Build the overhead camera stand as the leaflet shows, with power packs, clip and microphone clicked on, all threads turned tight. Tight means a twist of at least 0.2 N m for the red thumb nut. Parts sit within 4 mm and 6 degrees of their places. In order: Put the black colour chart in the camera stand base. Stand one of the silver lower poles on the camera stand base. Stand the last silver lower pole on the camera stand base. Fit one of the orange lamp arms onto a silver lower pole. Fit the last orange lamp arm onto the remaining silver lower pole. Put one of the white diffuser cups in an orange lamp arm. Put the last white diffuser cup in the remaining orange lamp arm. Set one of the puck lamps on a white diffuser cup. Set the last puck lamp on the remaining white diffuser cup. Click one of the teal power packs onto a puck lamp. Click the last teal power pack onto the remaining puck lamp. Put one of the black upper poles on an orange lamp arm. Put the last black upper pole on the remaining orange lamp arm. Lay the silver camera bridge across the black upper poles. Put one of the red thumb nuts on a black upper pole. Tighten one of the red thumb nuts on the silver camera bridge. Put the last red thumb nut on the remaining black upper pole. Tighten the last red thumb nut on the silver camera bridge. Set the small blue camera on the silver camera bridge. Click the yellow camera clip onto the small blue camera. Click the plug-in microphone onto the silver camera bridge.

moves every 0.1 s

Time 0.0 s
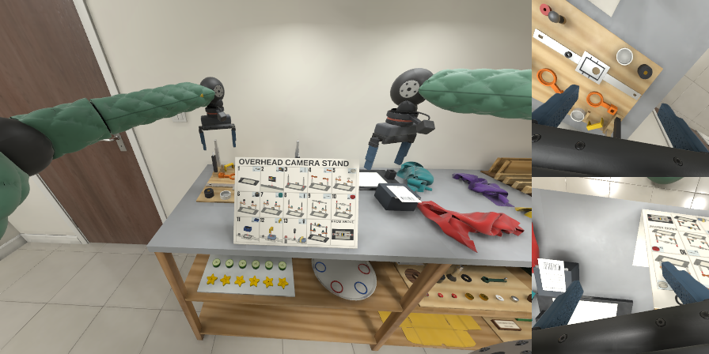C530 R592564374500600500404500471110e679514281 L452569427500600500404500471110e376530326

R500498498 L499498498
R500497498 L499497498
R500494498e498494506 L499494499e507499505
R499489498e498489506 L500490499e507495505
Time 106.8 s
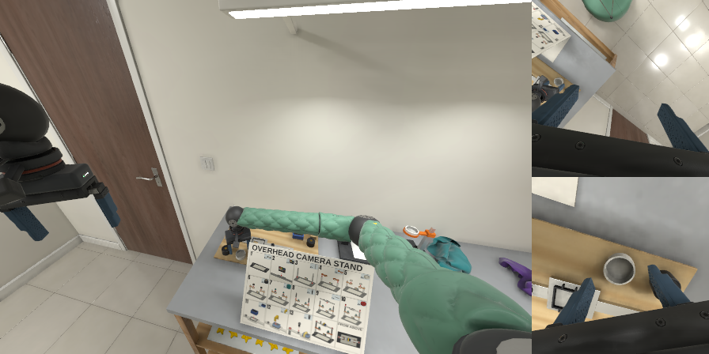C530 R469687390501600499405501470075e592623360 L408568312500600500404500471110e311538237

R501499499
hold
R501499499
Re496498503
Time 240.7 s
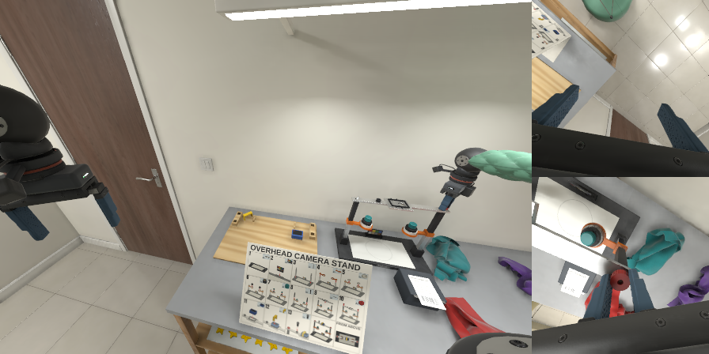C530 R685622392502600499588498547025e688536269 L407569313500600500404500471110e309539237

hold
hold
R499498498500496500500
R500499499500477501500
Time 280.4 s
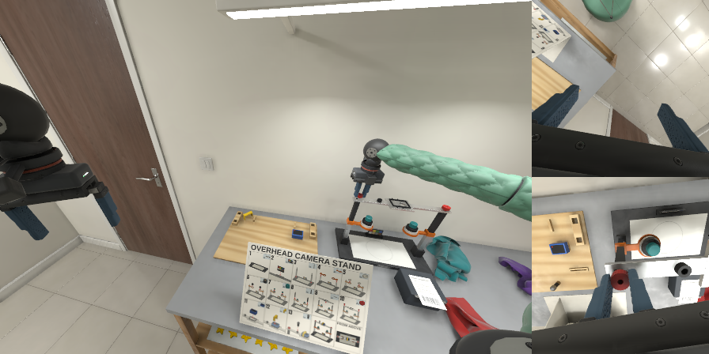C530 R605619410497600501600503492023e679568305 L408568313500600500404500471110e310538237

R499502499
R500502499
R500502498
hold
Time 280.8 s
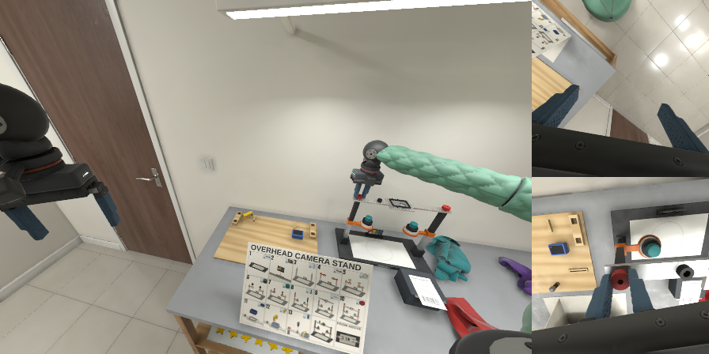C530 R605620410497600501600503492023e679568305 L408568313500600500404500471110e310538237

R499499498
hold
hold
R499499499499521500500
R499499498499542500500
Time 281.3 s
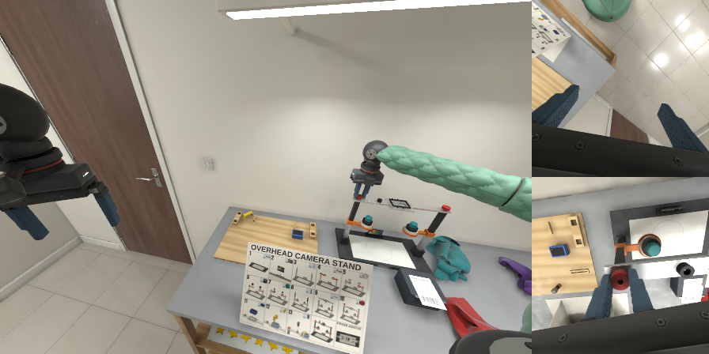C530 R605620410497600501598503481023e679568305 L408568313500600500404500471110e310538237

R499499498498551500500
R500499498498553500500
R499499498498553500500e497503506
R499499498499554500500
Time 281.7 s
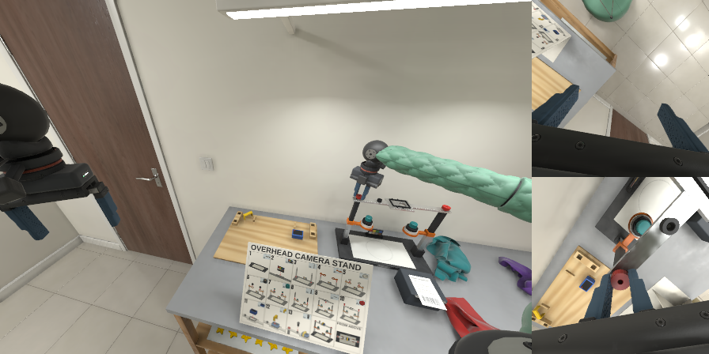C530 R605621410497600501557502418023e679568305 L408568313500600500404500471110e310539237

R499499498499552500500
R500499498498553500500
R500499498498552501500
R499499498498552501500
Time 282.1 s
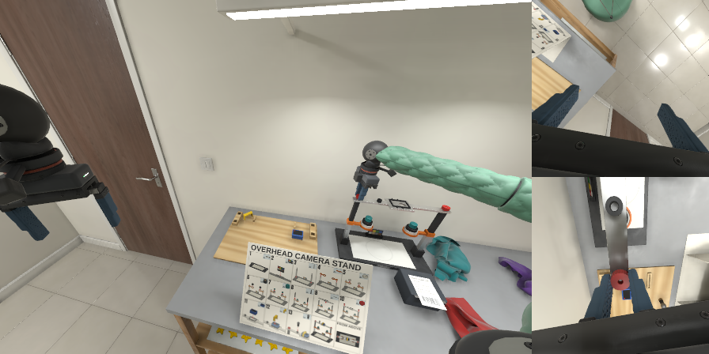C530 R605621410497600501485500401023e679568305 L408569313500600500404500471110e310539237

R499499498498553500500
R499499498498553500500
R499499498498553501500
R499499498498553501500
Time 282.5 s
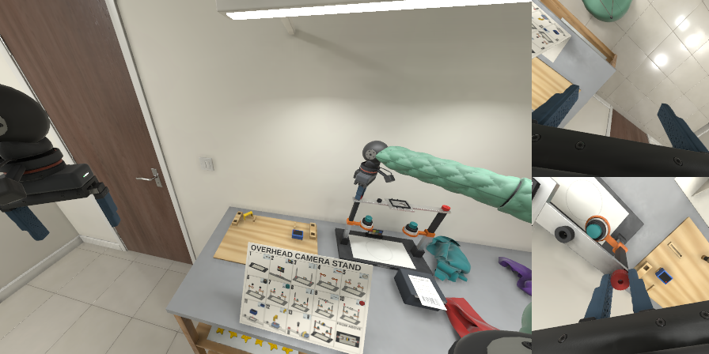C530 R605621410497600501421498439023e679569305 L408569313500600500404500471110e310539237

R499499498498553501500
R499499498499553500500e497502506
R499499498499553500500
R499499498499553501500
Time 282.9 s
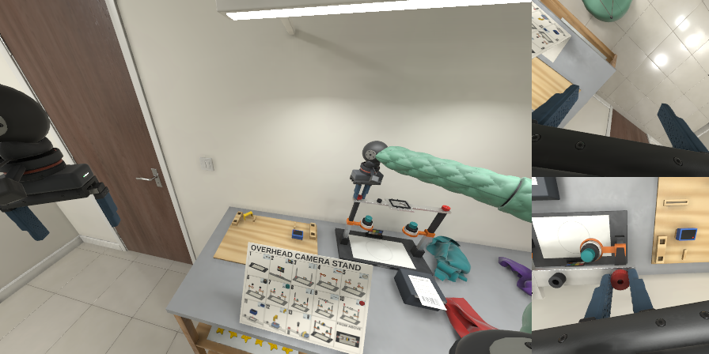C530 R605621410498600501401498512023e679568305 L408569313500600500404500471110e310539237

R500499498499553501500
R500499498498554501500
R499499498498553501500
R499498498499552500500
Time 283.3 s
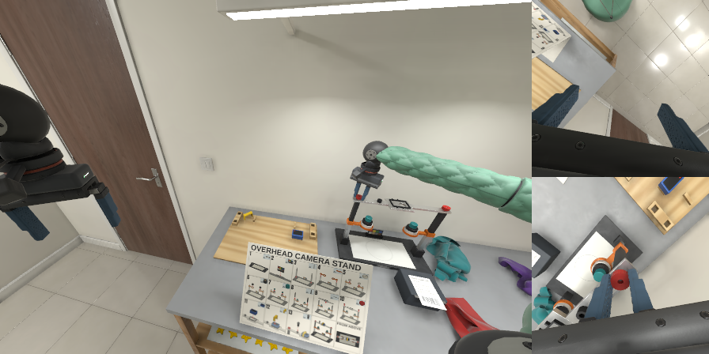C530 R605621410497600501437498578023e679568305 L408569313500600500404500471110e310539237

R499498498499553500500
R500498498499553501500
R500498498499552501500
R499498498498553500500
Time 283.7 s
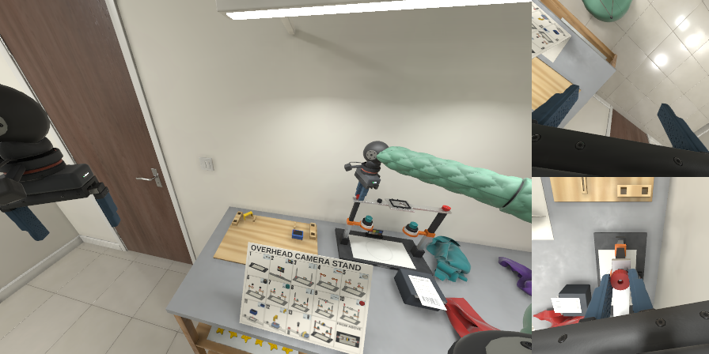C530 R605621409497600501509499600023e679568304 L408569313500600500404500471110e310539237

R499498498498552500500
R499498498498549501500
R500499498499532501500
hold
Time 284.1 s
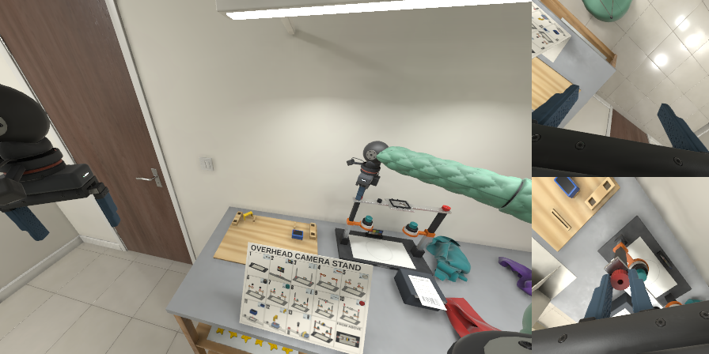C530 R605621409497600501567501574023e679569304 L408569313500600500404500471110e310539237

R499498498500502500500
hold
hold
R499498498499500500513
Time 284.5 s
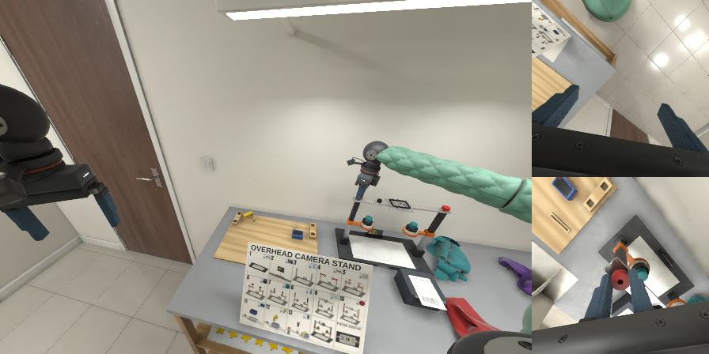C530 R605621409497600502568501573023e679569304 L408569313500600500404500471110e310539237

hold
R499498498500500500500
hold
R500498499500497500500e497503506
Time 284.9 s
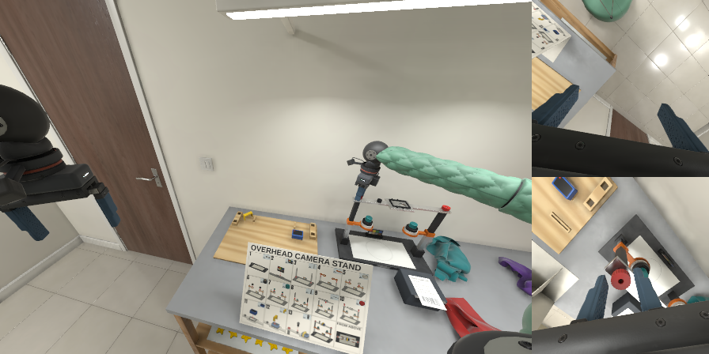C530 R605621409497600501568501573036e679569304 L408569313500600500404500471110e310539237

R500499499500478500500e496502508
R499498499501459500500
R499498499502449499500
R499498498502447499500
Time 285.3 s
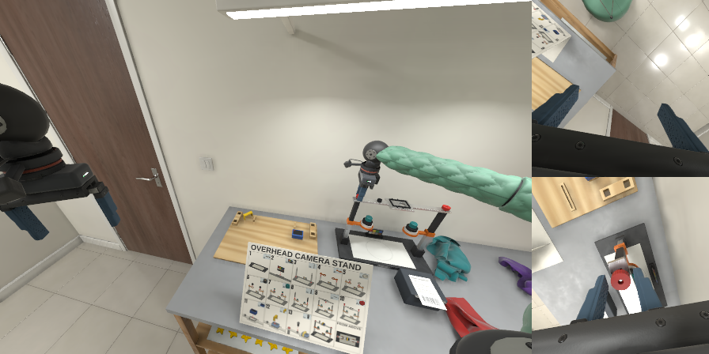C530 R605621410497600501525500597036e679568305 L408568313500600500404500471110e310538237

R499498498502447499500
R500498498501447499500
R500498499501447499500
R499498499501446500500
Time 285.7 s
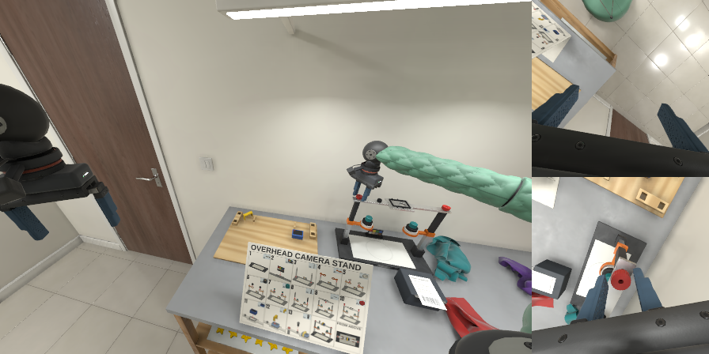C530 R605621410498600501450498587036e679568305 L408568313500600500404500471110e310538237

R499498499501447500500
R499498498502446499500
R499498498502447499500
R500498498501446499500
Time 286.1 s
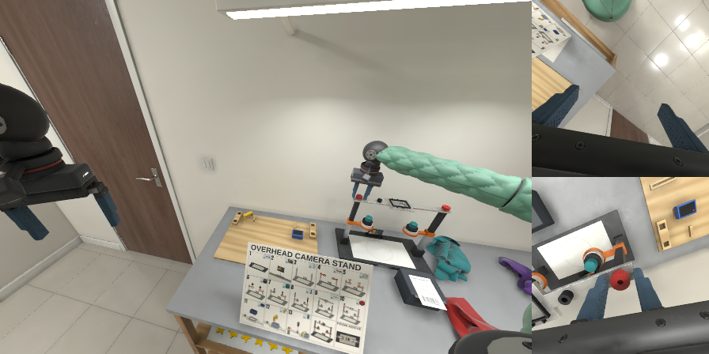C530 R605621410498600501404497526036e679568304 L408568313500600500404500471110e310538237

R500498499501447499500
R499498499502447500500
R499498499502448500500e497501506
R499498498501447499500
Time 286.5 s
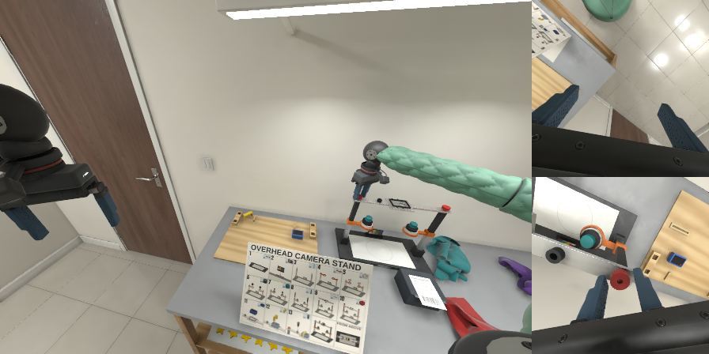C530 R605621410497600501412498452036e679568304 L408568313500600500404500471110e310538237

R499498498501446499500
R499499498502446499500
R500498499502447500500
R500498499502446499500
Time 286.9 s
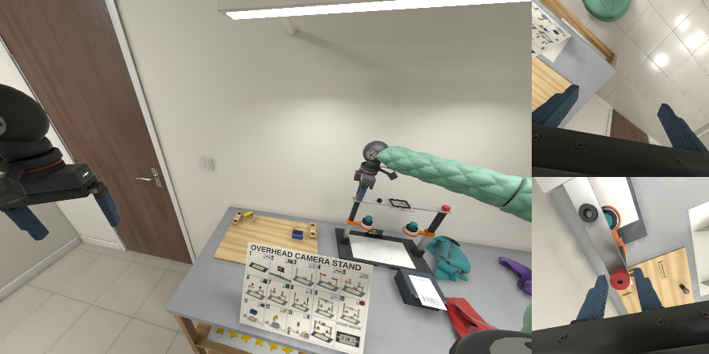C530 R605621410497600501472500404036e679568304 L408568313500600500404500471110e310538237

R499498499501447499500
R499498498501448499500
R499498498502447500500
R500498498502446500500
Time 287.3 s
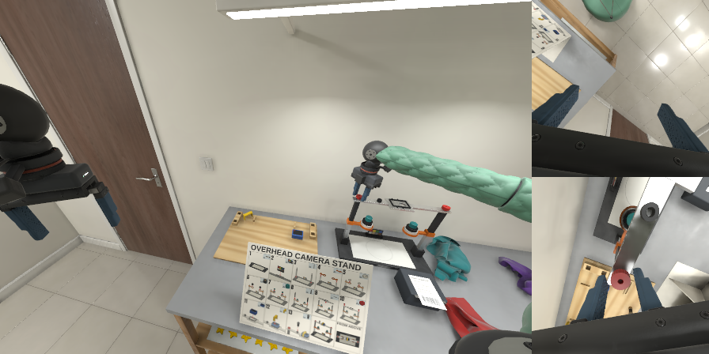C530 R605621410497600501547502412036e679568305 L408568313500600500404500471110e310538237

R500498499502446499500
R499498499502447499500
R499498499501447500500e496502508
R499498498501450500500
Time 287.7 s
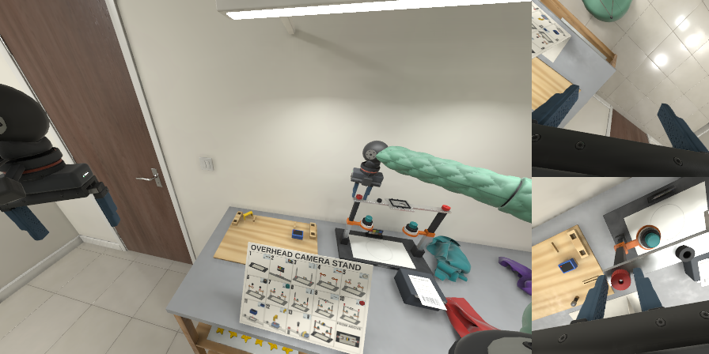C530 R605621410497600500596503471036e679568305 L408568313500600500404500471110e310539237

R499498499501468500500
R499499498
hold
R500498498501500500464
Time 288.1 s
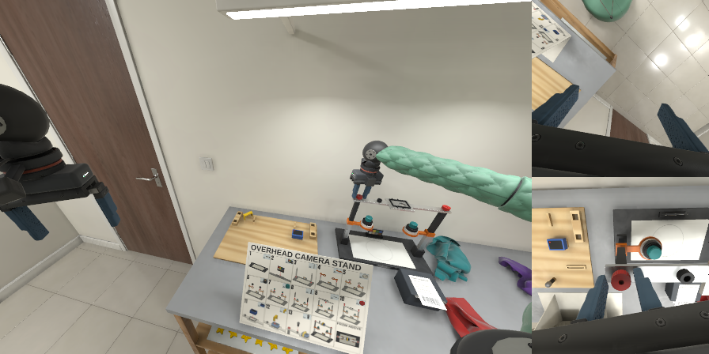C530 R605621410497600500600503499036e679568305 L408568313500600500404500471110e310539237

hold
hold
hold
hold
hold
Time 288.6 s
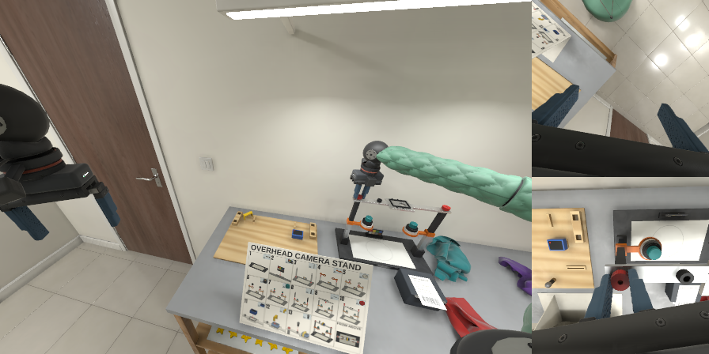C530 R605621410497600501600503499023e679567305 L408568313500600500404500471110e310539237

R499498499499522500500
R499498498498544500500
R499498498498555500500
R499498498498554500500
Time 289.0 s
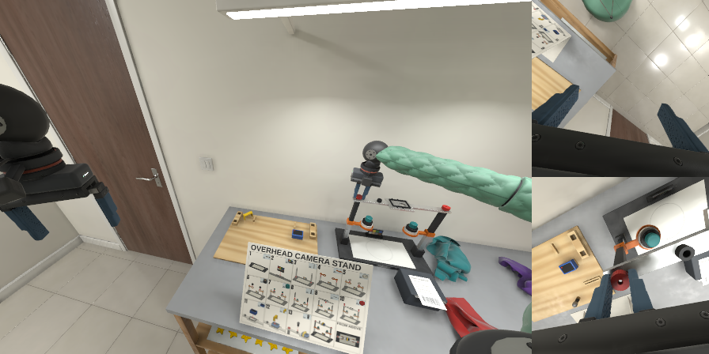C530 R605621410497600501587503451023e679568305 L408568313500600500404500471110e310539237

R499498498498556501500
R499498498498555501500
R499498498498554501500
R499498498498554501500
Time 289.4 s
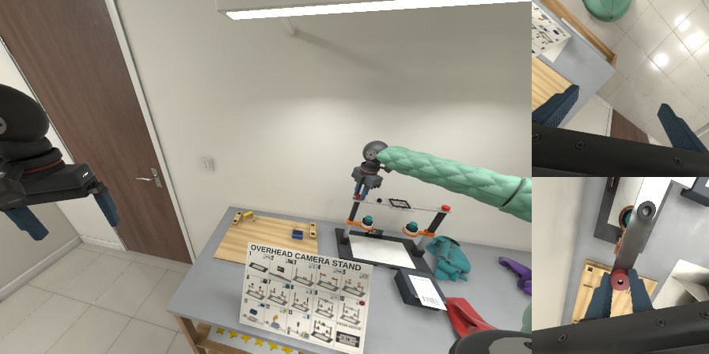C530 R605621410497600501524502403023e679568305 L408568312500600500404500471110e310539237

R499498498498554501500
R499498498498555501500
R499498499498554501500
R499498499498556501500e497503506
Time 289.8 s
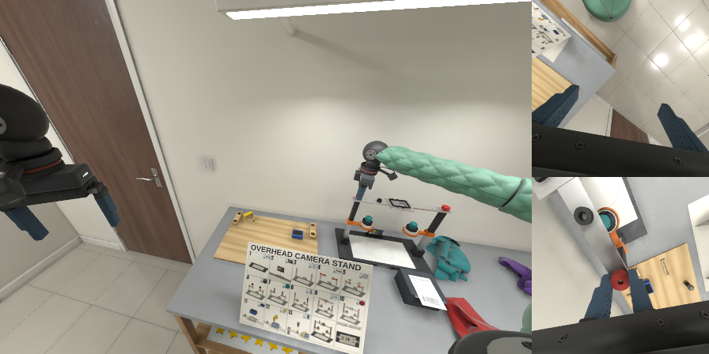C530 R605621410497600501448500415023e679569305 L407568313500600500404500471110e310539237

R499498498498554501500
R499498498499554501500
R499498498499556501500
R499498498499556502500
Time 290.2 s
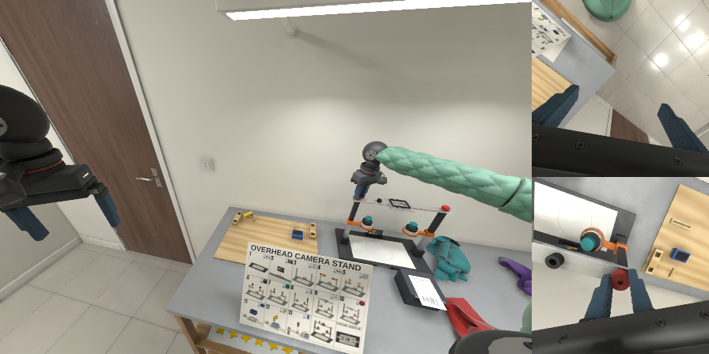C530 R605621410498600501402498478023e679568305 L408569313500600500404500471110e310539237

R499498499499554502500
R499497499499554501500
R499497499499555501500
R499497498499554501500
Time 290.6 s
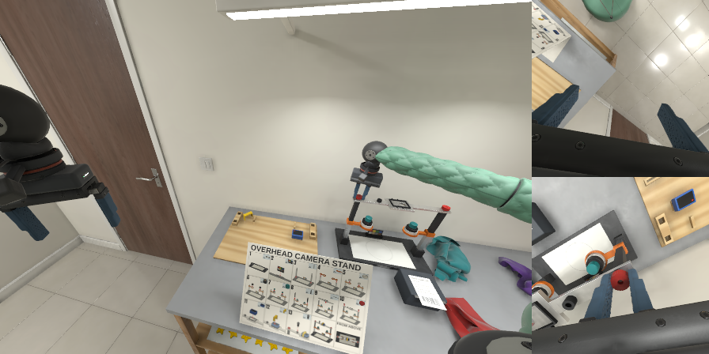C530 R605621410498600501416498555023e678569305 L408569313500600500404500471110e310539237

R499497498499554501500
R499497498499555501500
R499497498499555501500e497502506
R499497498499555501500
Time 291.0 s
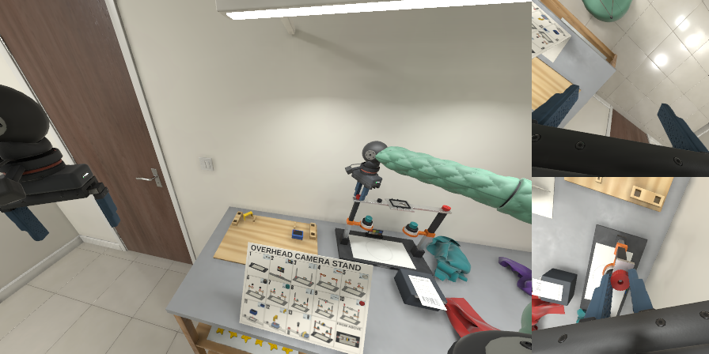C530 R605621410498600501481499598023e679569305 L408569312500600500404500471110e310539237

R499497499499554501500
R499498499499552501500
R499498499500533500500
R500498498500513500500
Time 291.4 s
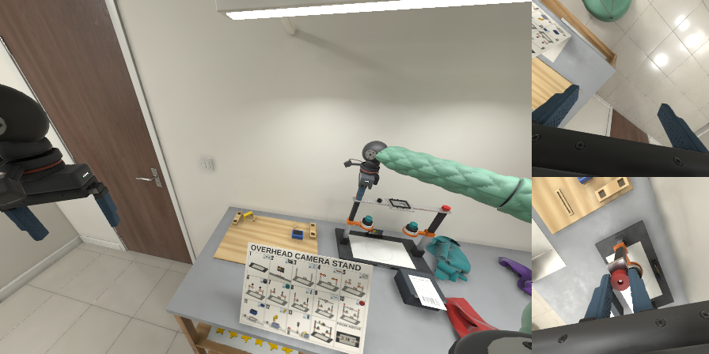C530 R605621410498600501546501589023e678569305 L408568312500600500404500471110e310539237

hold
hold
R499497499500500500513
hold
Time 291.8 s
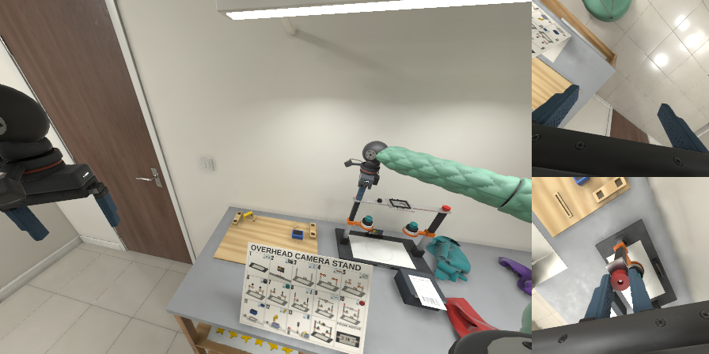C530 R605621410498600500547501588023e679569305 L408568313500600500404500471110e310539237

hold
hold
R499499498501497500500
R499499498501478500500
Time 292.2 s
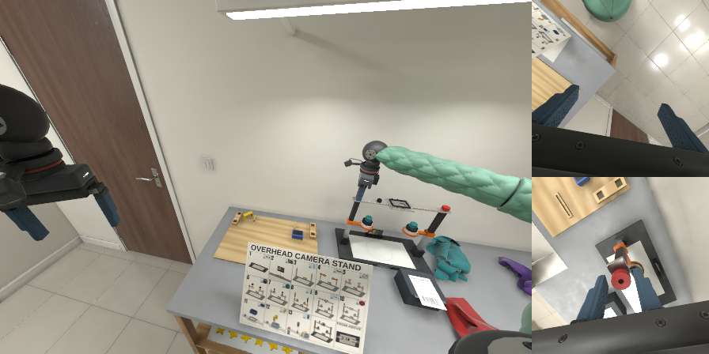C530 R605621410498600501546500589036e679569305 L408568313500600500404500471110e310539237

R500498498501458500500
R500498499501448500500
R499498499502445500500
R499498498502446500500
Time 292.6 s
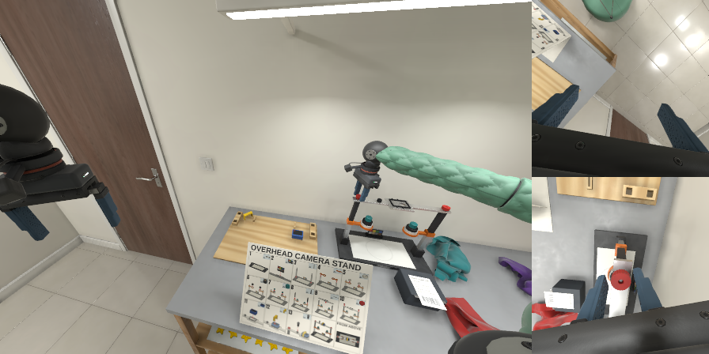C530 R605621410497600501479499598036e679569305 L408568313500600500404500471110e310539237

R499498498502446499500
R499498498501446499500
R499498498501447500500e496501508
R500498499501446500500
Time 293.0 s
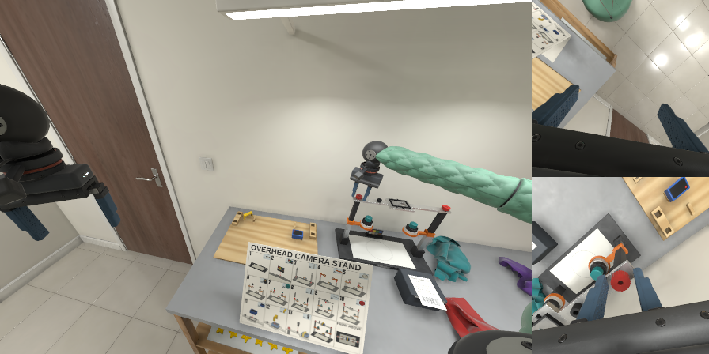C530 R605621410497600500416497554036e679568305 L408568313500600500404500471110e310539237

R500497499502446500500
R499499498502446500500
R499498498502446499500
R499498498502445499500
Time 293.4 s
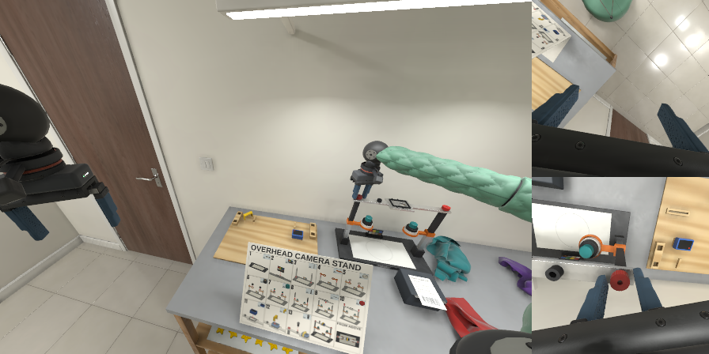C530 R605621410497600501403497477036e679568305 L408568313500600500404500471110e310539237

R499498499501446499500
R500498499501447500500
R500498498501447500500
R500498498502446500500
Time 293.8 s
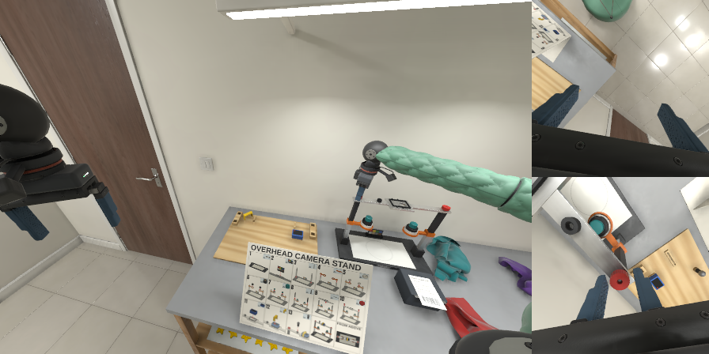C530 R605621410497600500447498415036e679568305 L408568313500600500404500471110e310539237

R499498498502445499500
R499498498502446499500
R499498499502445499500
R500498499502446500500
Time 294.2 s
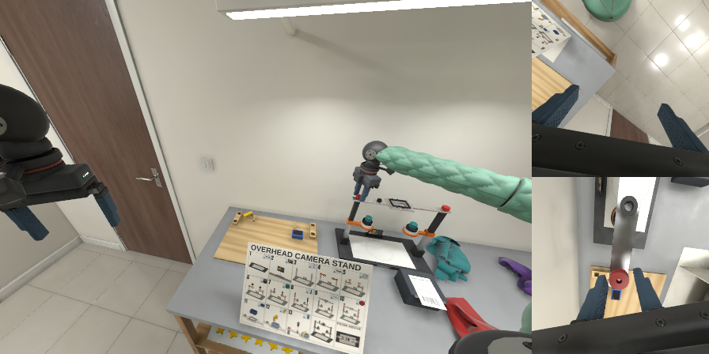C530 R605621410498600501523501403036e679569305 L408568313500600500404500471110e310539237

R499498499501445500500
R499498498501445499500
R499498498502447499500e497501506
R500498498502447500500
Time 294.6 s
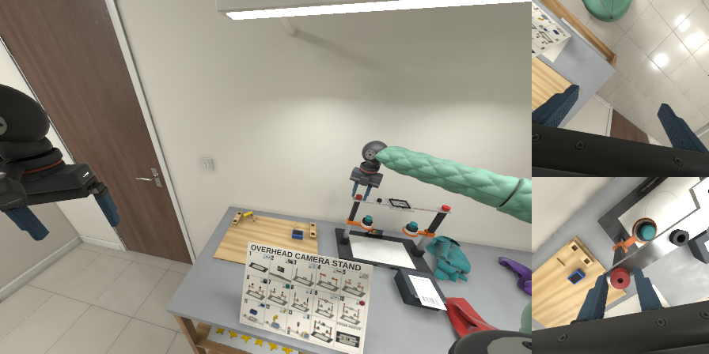C530 R605621410498600501586502449036e679568305 L408568313500600500404500471110e310539237

R500497499502450500500
R499499498501467500500
R499498498500487500500
R499498499500498500500
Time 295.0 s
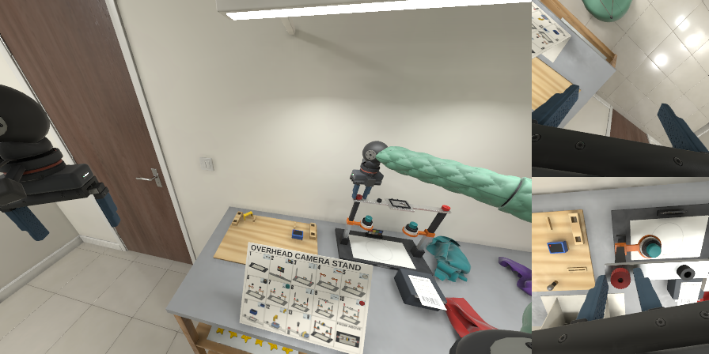C530 R605621410497600501600503495036e679568305 L408569313500600500404500471110e310539237

R499498499501500500464
hold
R500498498
hold
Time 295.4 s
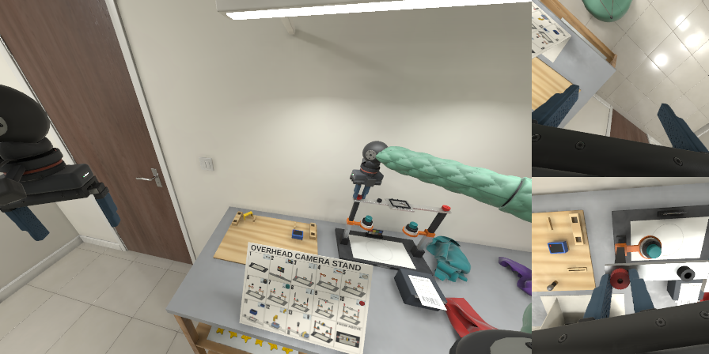C530 R605621410497600501600503495025e679568305 L408569313500600500404500471110e310539237

hold
hold
R499498499499522500500
R499498498498544500500
R500498498498553500500
